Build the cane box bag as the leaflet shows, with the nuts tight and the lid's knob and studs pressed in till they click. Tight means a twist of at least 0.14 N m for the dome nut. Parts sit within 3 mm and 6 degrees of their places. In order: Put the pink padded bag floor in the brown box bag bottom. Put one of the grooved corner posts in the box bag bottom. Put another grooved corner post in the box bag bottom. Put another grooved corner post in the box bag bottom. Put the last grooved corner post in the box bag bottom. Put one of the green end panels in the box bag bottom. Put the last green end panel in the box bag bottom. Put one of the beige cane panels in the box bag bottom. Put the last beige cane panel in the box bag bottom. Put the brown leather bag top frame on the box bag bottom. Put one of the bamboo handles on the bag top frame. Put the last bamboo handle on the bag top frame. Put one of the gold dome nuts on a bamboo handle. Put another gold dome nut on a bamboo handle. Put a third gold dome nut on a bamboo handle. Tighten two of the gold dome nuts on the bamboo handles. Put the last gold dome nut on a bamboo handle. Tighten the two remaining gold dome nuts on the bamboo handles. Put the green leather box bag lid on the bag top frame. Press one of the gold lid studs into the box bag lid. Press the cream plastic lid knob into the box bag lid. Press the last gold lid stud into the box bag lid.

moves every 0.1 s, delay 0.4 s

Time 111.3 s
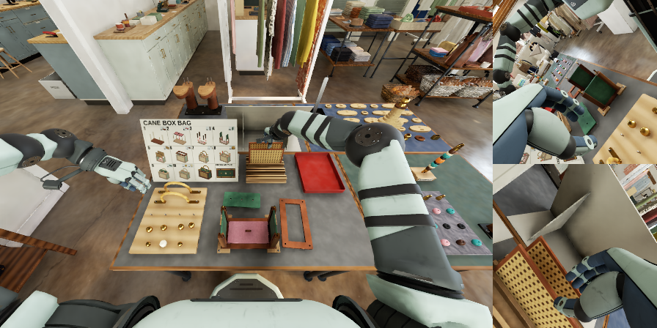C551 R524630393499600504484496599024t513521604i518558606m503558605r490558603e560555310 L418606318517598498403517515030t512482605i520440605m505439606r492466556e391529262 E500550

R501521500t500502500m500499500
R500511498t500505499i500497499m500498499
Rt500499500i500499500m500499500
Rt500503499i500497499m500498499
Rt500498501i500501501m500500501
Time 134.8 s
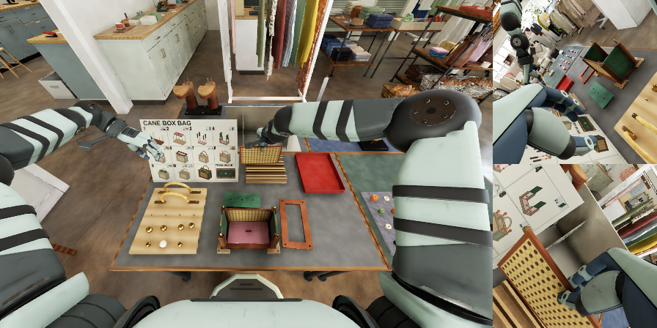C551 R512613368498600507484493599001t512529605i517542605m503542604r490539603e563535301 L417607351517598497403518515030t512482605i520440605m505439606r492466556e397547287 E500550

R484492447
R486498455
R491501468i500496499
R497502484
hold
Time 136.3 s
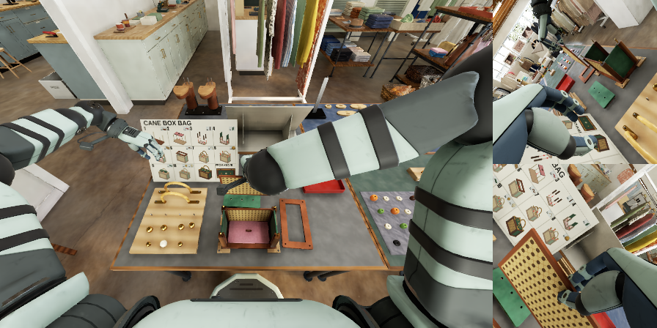C551 R499603327498600508486492599001t513530604i517543606m503542604r490539603e555517287 L417607351517598498403518514030t512482605i520440605m505439606r492466556e397547288 E500550

B492499500
B478498500
B463498500
B452497500
B447496500
B449496500
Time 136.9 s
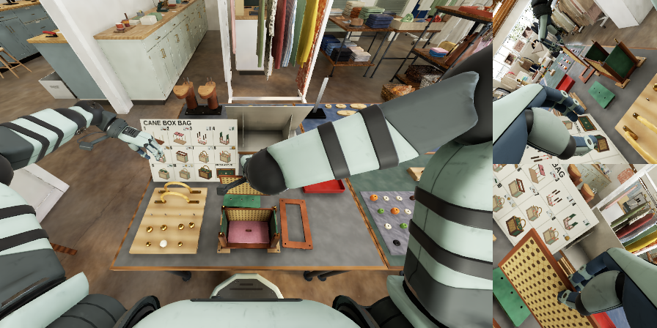C551 R499604327498600507486493599001t513530604i517543606m503542604r490539603e555517285 L417607350517598498403518514030t512482605i520440605m505439606r492466556e397547286 E500550

B459497500
B473498500
B488499500
hold
hold
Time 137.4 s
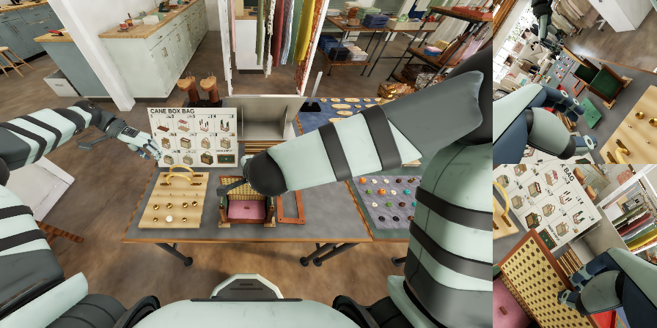C550 R499603327498600508486491599001t513530604i517543606m503542604r490539603e555517288 L417605351517598499403517514030t512482605i520440605m505439606r492466556e396546289 E500550

hold
Rt499513496i500494498
hold
hold
hold
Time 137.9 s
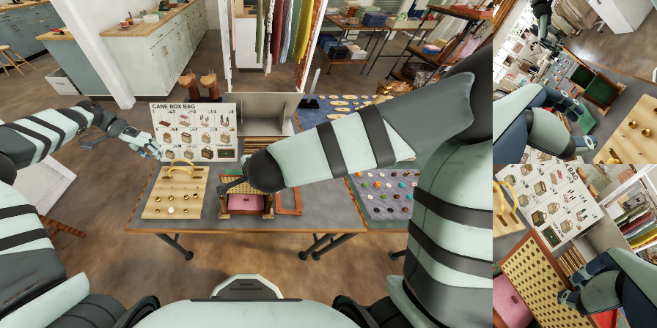C551 R499604327498600507486493599001t513530604i517543606m503542604r490539603e555517286 L417607351517598498403518514030t512482605i520440605m505439606r492466556e397547287 E500550

hold
hold
R498500500500501498500
R494500500500501496500
R495500500501501497500
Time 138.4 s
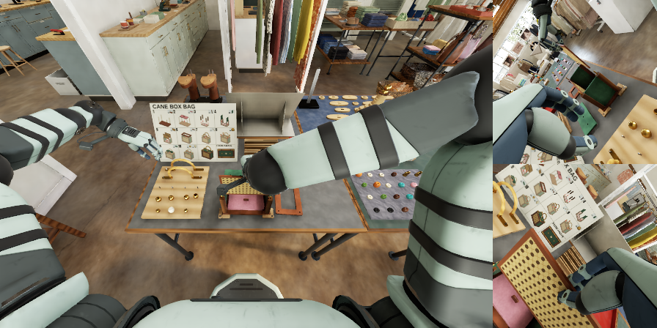C551 R499603327498600508486492599000t512530605i518543606m503543604r489539603e555517287 L417606351517598498403517514030t512482605i520440605m505439606r492466556e397547288 E500550

hold
R501500499500500500500
R502499499
R502499499
hold
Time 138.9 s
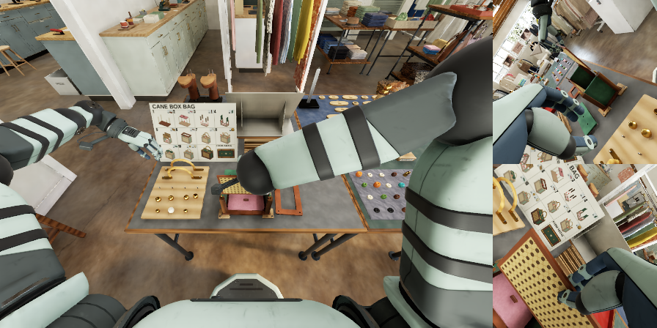C551 R497604328502600508487492599000t512530605i518543606m503543604r489539603e551517287 L417606351517598498403517514030t512482605i520440605m505439606r492466556e397547287 E500550

hold
hold
hold
R501500499
hold
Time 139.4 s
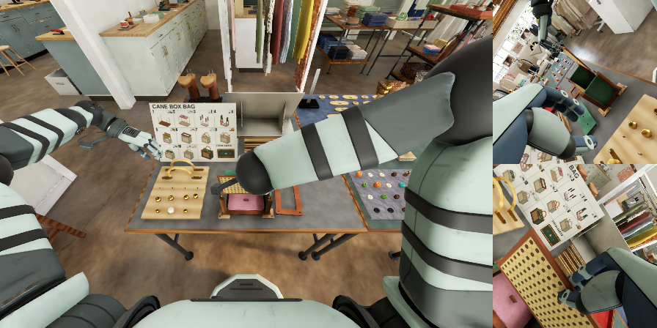C551 R497604328502600508487493599000t512530605i518543606m503543604r489539603e550517286 L417606351517598498403517514030t512482605i520440605m505439606r492466556e397547287 E500550

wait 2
R502502500498499500500
R503505501496497500500
R504508501t500513495m500499499r501496498
R503509500
R501509498
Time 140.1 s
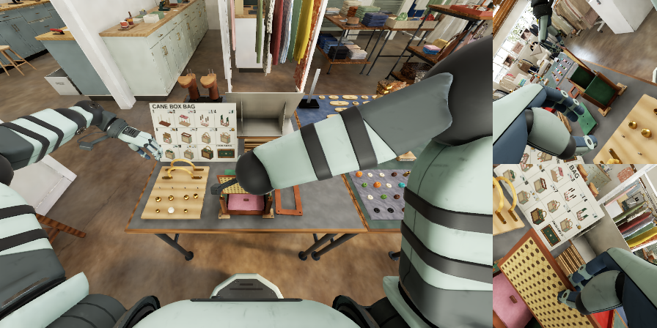C551 R497604328502600507487493599000t512530605i518543606m503543604r489539603e550517287 L417606351517598498403518514030t512482605i520440605m505439606r492466556e397547287 E500550

R500508498
hold
R502501499
hold
hold
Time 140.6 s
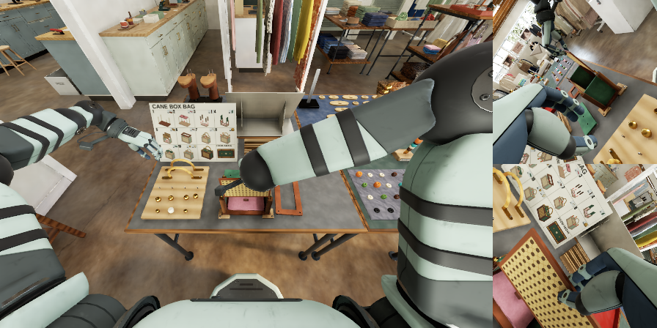C551 R498609328502600504484496599000t513530604i518544606m503542604r490539603e551519289 L417606351517598498403517514030t512482605i520440605m505439606r492466556e397547287 E500550

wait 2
R501500498
R501501498499499500500
hold
R502501499500499500500
R501502499
